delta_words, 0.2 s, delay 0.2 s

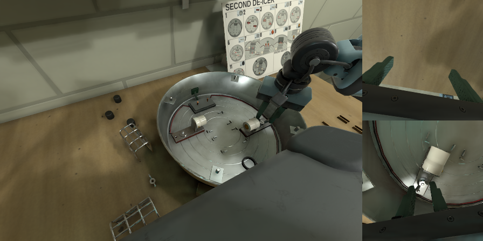R 266 359 300, 0 100 0, -89 0 47, 28. L -465 264 -58, 1 100 0, 90 -1 43, 110. Base. Head -26 52. Camera 413, 0 78 62, 100 0 0

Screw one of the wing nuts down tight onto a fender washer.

R right 0 ccw 54 B500500500 E500500
